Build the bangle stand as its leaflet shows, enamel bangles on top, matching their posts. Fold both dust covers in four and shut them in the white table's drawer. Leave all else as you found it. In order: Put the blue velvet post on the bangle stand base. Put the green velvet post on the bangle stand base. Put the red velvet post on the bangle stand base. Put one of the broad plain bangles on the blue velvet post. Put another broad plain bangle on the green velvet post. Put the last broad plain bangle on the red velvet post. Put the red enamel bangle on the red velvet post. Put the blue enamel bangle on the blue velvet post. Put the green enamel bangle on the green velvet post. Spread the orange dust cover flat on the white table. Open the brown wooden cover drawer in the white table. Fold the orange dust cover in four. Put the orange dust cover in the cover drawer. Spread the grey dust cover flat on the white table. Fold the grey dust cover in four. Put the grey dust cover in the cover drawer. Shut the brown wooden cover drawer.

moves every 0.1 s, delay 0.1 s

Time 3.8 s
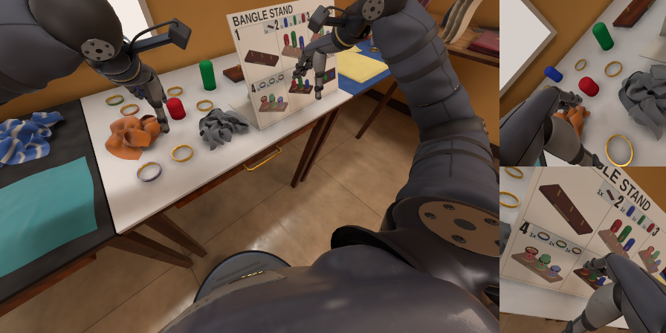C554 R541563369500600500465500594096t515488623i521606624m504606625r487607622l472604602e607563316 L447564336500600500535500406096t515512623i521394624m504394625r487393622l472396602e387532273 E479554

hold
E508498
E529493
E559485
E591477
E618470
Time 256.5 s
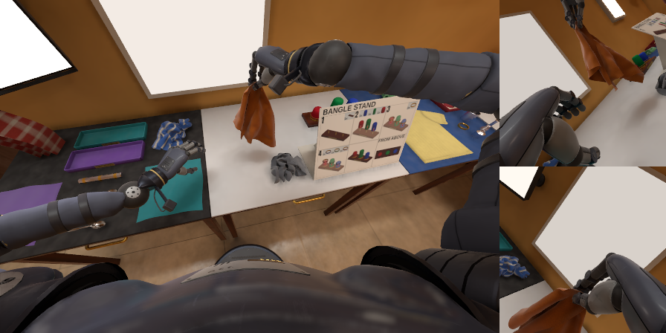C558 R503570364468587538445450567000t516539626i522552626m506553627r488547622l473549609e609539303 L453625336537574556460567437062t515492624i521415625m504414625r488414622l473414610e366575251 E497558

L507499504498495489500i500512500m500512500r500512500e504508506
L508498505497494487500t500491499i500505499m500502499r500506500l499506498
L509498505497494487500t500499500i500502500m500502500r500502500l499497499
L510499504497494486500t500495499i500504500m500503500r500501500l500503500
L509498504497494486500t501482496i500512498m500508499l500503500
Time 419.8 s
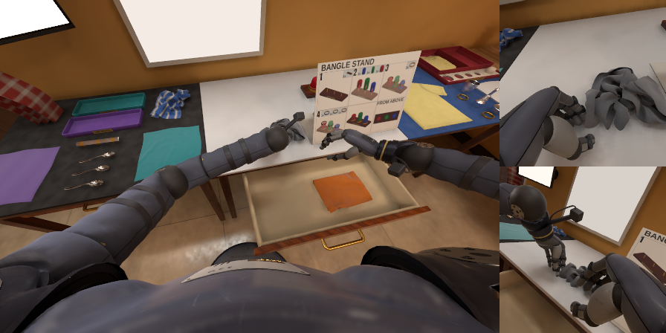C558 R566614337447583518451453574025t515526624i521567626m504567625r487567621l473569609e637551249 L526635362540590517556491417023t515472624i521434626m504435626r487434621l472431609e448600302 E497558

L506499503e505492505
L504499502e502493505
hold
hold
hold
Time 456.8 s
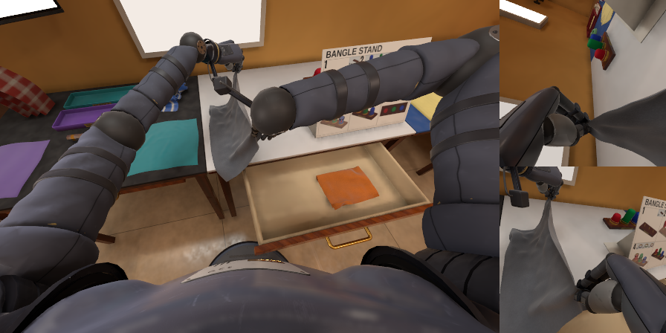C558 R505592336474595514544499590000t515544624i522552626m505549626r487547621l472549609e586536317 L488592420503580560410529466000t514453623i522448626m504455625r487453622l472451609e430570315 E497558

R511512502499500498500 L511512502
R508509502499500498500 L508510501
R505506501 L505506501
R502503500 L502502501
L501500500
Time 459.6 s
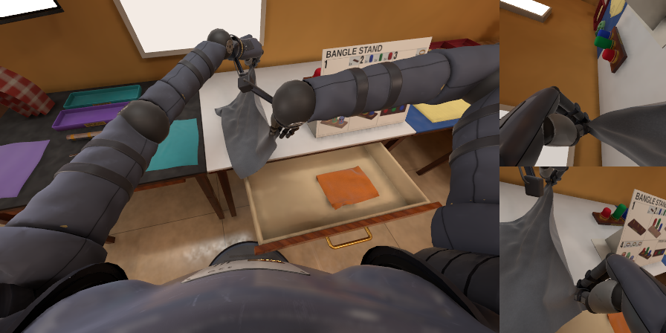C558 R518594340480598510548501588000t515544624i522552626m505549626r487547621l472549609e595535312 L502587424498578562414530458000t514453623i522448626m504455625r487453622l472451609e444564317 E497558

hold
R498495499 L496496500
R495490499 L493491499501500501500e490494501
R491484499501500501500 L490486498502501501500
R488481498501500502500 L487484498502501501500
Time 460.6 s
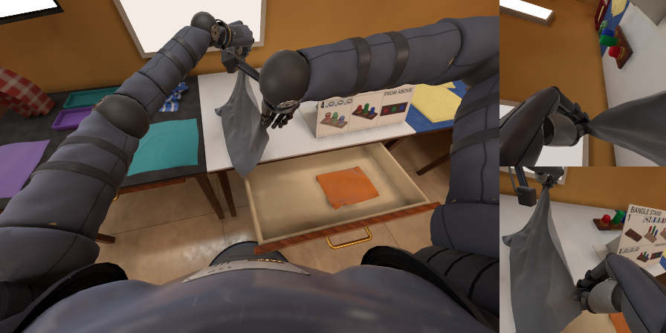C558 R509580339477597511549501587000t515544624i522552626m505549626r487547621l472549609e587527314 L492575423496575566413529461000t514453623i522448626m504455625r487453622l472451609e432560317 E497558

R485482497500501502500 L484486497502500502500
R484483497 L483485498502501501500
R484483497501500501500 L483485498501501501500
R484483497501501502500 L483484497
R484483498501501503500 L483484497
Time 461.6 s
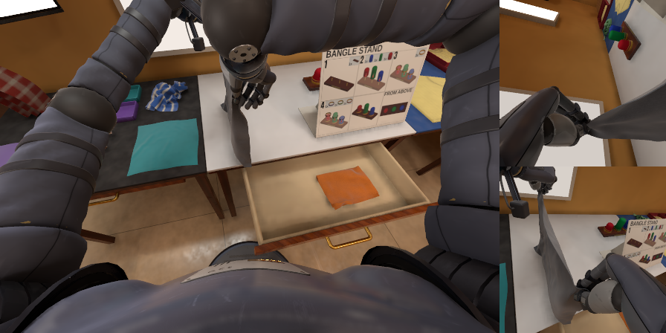C558 R491561336471595514551503586000t515544624i522552626m505549626r487547621l472549609e571516315 L473559421495573568411528463000t514453623i522448626m504455625r487453622l472451609e419555314 E497558

R480490496e483486497 L480490497
R479493496500500502500e481481494 L479494497
R478496495e480487496 L477497496
R477499495e478495499 L477499495
R478500496 L477500496
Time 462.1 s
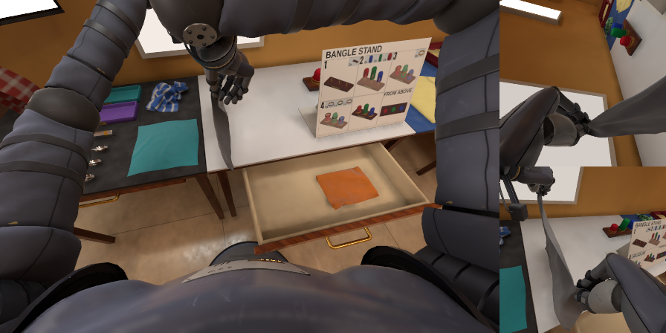C558 R479557334468594515551504586000t515544624i522552626m505549626r487547621l472549609e560511314 L461555419495573568411528463000t514453623i522448626m504455625r487453622l472451609e411555312 E497558

R479500496 L479501496
R482500496501501501500 L482501496
R487500496 L486500497
R491500497 L491500498
L496500499
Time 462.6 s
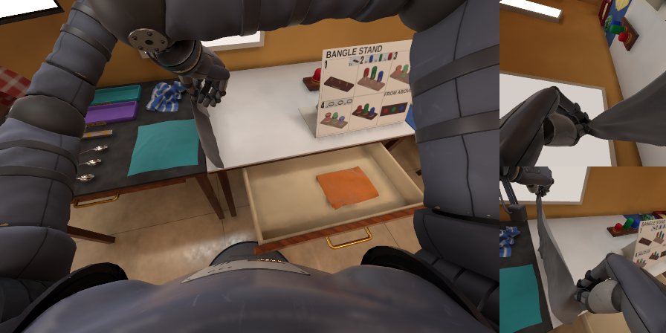C558 R469557332468593516552503585000t515544624i522552626m505549626r487547621l472549609e550510314 L451555417495573568411528463000t514453623i522448626m504455625r487453622l472451609e406556309 E497558

hold
hold
hold
hold
hold
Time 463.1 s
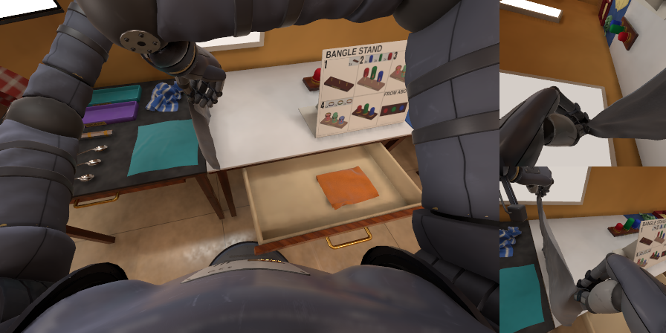C558 R469557332468593516552504585000t515544624i522552626m505549626r487547621l472549609e550510313 L450555417495573568411528463000t514453623i522448626m504455625r487453622l472451609e406556309 E497558

hold
hold
hold
hold
hold
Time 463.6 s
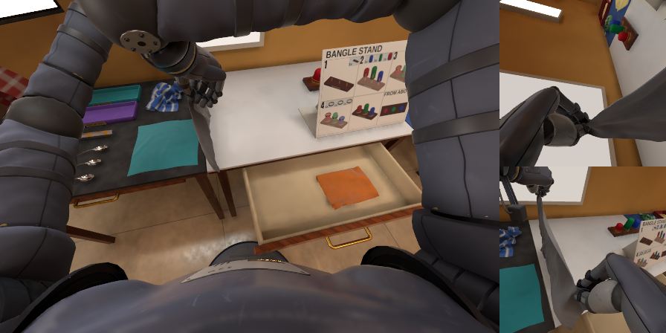C558 R469557332468593516552504585000t515544624i522552626m505549626r487547621l472549609e550510314 L450555417495573568411528463000t514453623i522448626m504455625r487453622l472451609e406556309 E497558

hold
hold
hold
hold
hold
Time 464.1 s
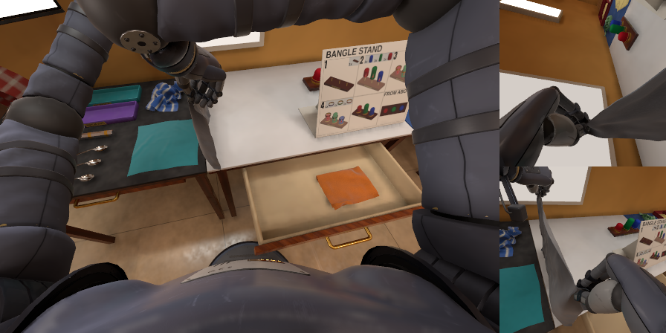C558 R469557332468593516552504585000t515544624i522552626m505549626r487547621l472549609e550510313 L450555417495573568411528463000t514453623i522448626m504455625r487453622l472451609e406556309 E497558

hold
hold
hold
hold
hold
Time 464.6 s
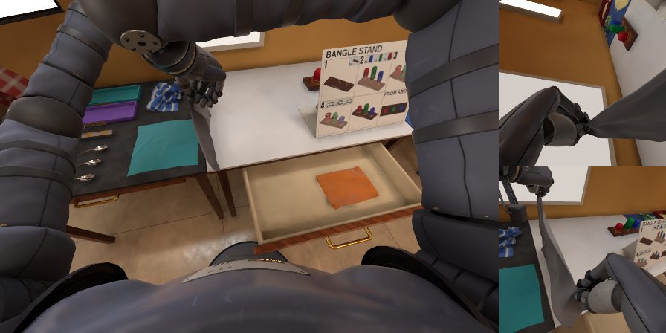C558 R469557332468593516552504585000t515544624i522552626m505549626r487547621l472549609e550510313 L450555417495573568411528463000t514453623i522448626m504455625r487453622l472451609e406556309 E497558

hold
hold
hold
hold
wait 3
R505499501 L505500501
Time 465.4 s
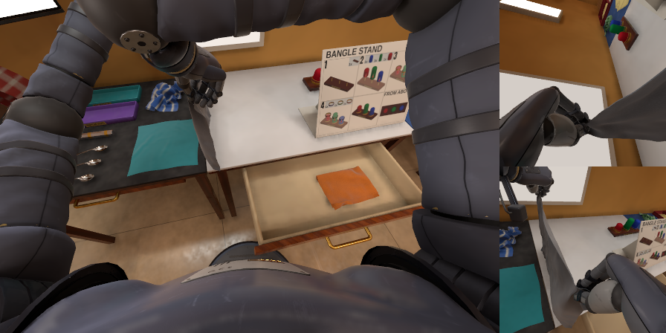C558 R469557332468593516552504585000t515544624i522552626m505549626r487547621l472549609e550510313 L450555417495573568411528463000t514453623i522448626m504455625r487453622l472451609e406556309 E497558

R511500502 L512500502
R517500504499500500500 L518500504e509495505
R521500505 L522500505501500501500
R522500504 L523500504
R522500504 L522500504
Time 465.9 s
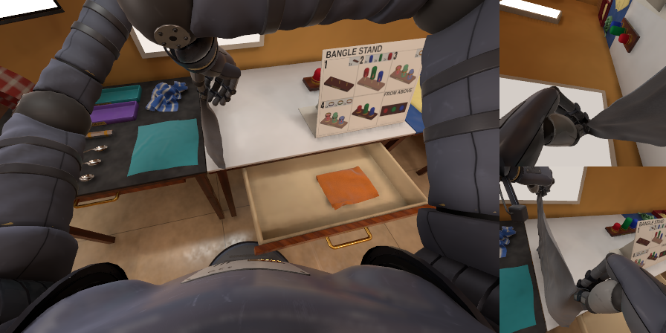C558 R478557334467593515552504585000t515544624i522552626m505549626r487547621l472549609e560511314 L460556419495573568411528463000t514453623i522448626m504455625r487453622l472451609e411555311 E497558

R522500504e523500498 L522501504
R522501505e523500497 L522502504
R522501505 L522502504
R522501504499500499500 L522502504
R522501504 L523502504
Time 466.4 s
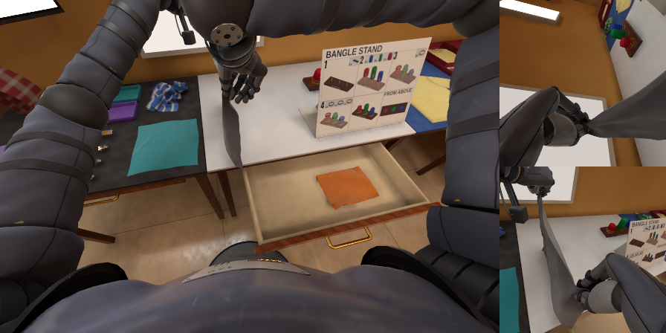C558 R491558336468594514552505585000t515544624i522552626m505549626r487547621l472549609e572513313 L473557422495573568411528463000t514453623i522448626m504455625r487453622l472451609e420554315 E497558

R522501505500499498500 L522502504
R522502505500499497500 L522503504
R521504504499499497500 L522504504
R519505503499499497500 L520504504
R517504503 L517504503
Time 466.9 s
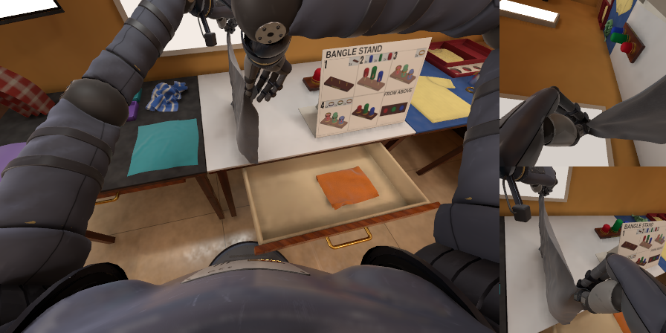C558 R502560339472595513550503586000t515544624i522552626m505549626r487547621l472549609e583515311 L484559424495573568411528463000t514453623i522448626m504455625r487453622l472451609e429553317 E497558

R513503502500500499500 L513503502
R509502501500499499500 L509502501
hold
R500500500500500499500
R499499500
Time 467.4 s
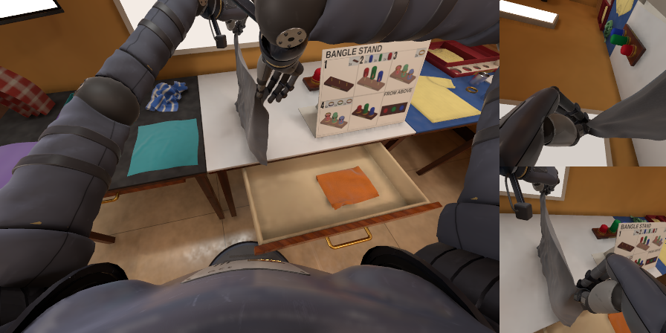C558 R506561339473596513549502587000t515544624i522552626m505549626r487547621l472549609e587517310 L488560424494573569411528463000t514453623i522448626m504455625r487453622l472451609e433552317 E497558

hold
hold
hold
R496503499e497497500 L496503499
R491506498 L492506498
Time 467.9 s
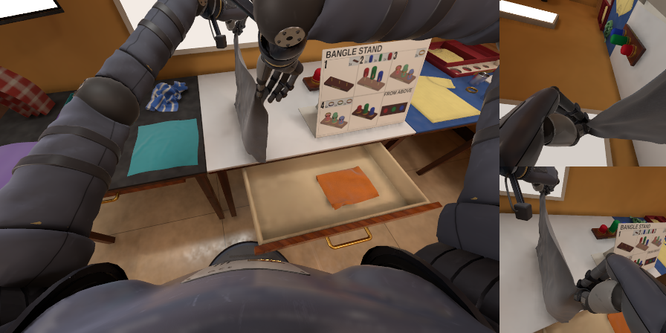C558 R505561339473595513549502587000t515544624i522552626m505549626r487547621l472549609e586516310 L487561424494573569411528463000t514453623i522448626m504455625r487453622l472451609e432553317 E497558

R487509497500501501500 L486509497
R484511496 L483510497e482507496
R482511496 L482511497
R481509496 L482510496499501500500
R481509495 L481509495
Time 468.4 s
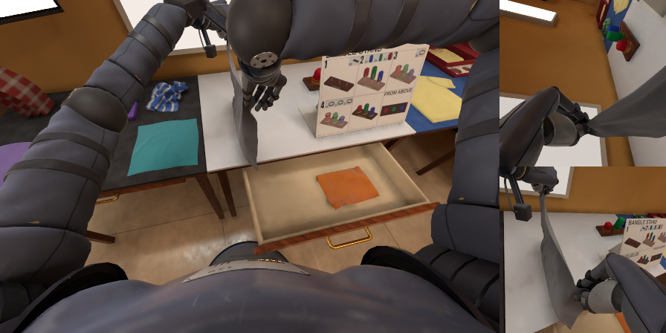C558 R497566337473595513550503586000t515544624i522552626m505549626r487547621l472549609e577517314 L479566422495573568411528464000t514453623i522448626m504455625r487453622l472451609e423557315 E497558

R482509496 L481509495
R482509496 L481510496
R482510496 L482510496
R483512496501499502500 L483511496
R484513496502498503500 L484512497
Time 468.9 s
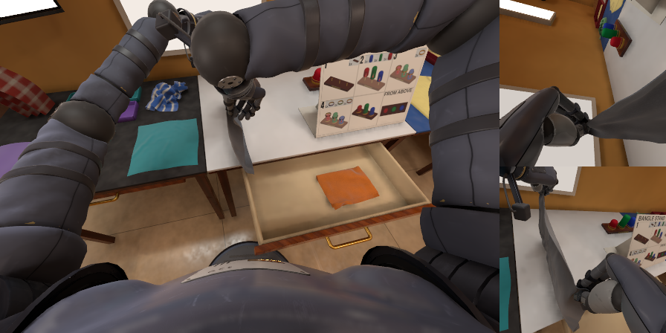C558 R487572335471595514550503587000t515544624i522552626m505549626r487547621l472549609e567519317 L469571420495573568411528464000t514453623i522448626m504455625r487453622l472451609e415562312 E497558

R485514496502498503500e488503503 L485515497
R486515497501498503500e489505503 L485515497
R486515496501498503500 L485515497
R487515497502498503500 L486515497
R487515497502498503500 L487516497
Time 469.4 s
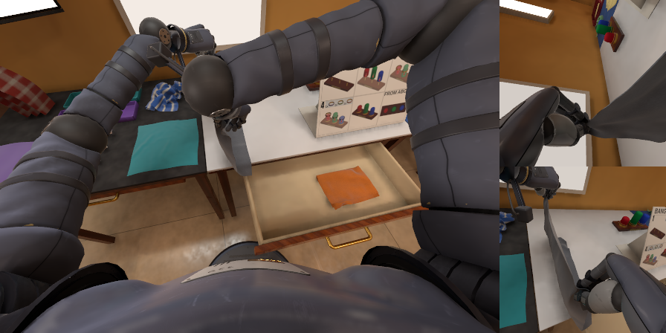C558 R478580333466593515546502589000t515544624i522552626m505549626r487547621l472549609e561523319 L461580418495573568411528464000t514453623i522448626m504455625r487453622l472451609e409568309 E497558

R487516496502499503500 L486515497
R487516496502499502500 L486516497
R487516497501498502500 L487516497
R487516497501498502500 L487517497e491506493
R488516497501498502500 L488516497
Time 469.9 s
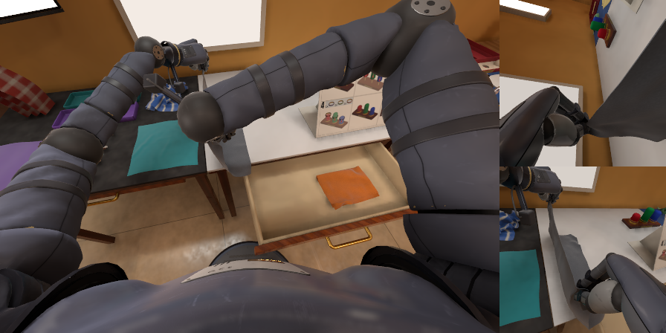C558 R471589332461591517543502590000t515544624i522552626m505549626r487547621l472549609e554529321 L453589417495573568411528464000t514453623i522448626m504455625r487453622l472451609e404572305 E497558

R489516497502498502500 L488515497
R491514497e489506501 L490513498
R493510498501499501500 L493511499
R495506499 L495507499
L498503499
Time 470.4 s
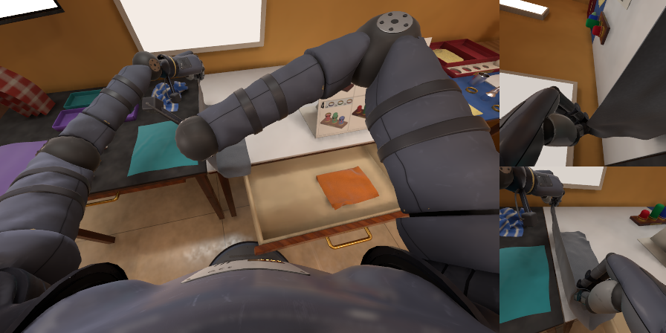C558 R466596331459589518541501591000t515544624i522552626m505549626r487547621l472549609e549533322 L448596416495573568411528464000t514453623i522448626m504455625r487453622l472451609e402576302 E497558

R500501500
hold
hold
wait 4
R505501499 L504501500
R509504499499501500500 L509504500
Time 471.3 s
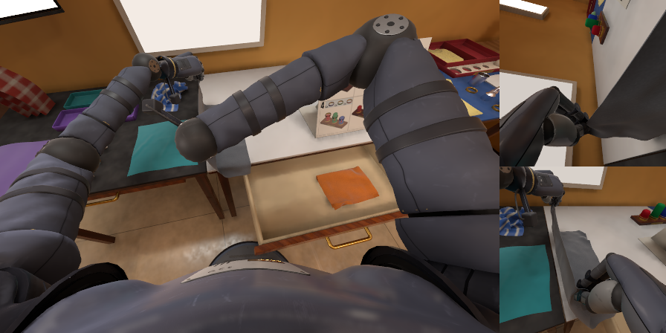C558 R467597331459590518541501591000t515544624i522552626m505549626r487547621l472549609e549533322 L449596416495573568411528464000t514453623i522448626m504455625r487453622l472451609e402576303 E497558

R513506499498501499500 L515506499
R516507499498501499500e513509502 L518508499
R517508499498502499500e515516503 L518509499501500500500
R517509499498502499500e516516503 L518509499
R516510499e513509501 L518509500
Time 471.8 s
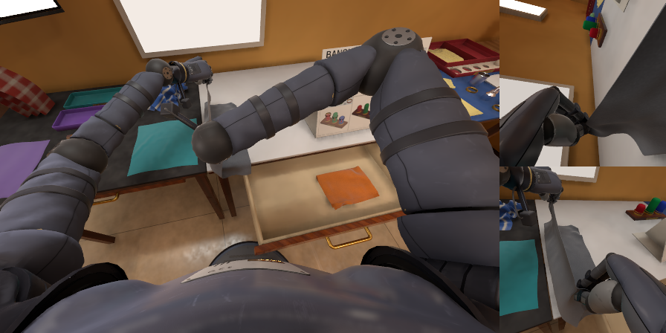C558 R475601330461591515544504590000t515544624i522552626m505549626r487547621l472549609e557539323 L457601415495573569411528464000t514453623i522448626m504455625r487453622l472451609e406578303 E497558

R516510500499501500500 L518510500
R516511500498502499500 L517511500
R515511500 L517511500
R515511500499501499500 L516511500
R515512500498501500500 L516512500
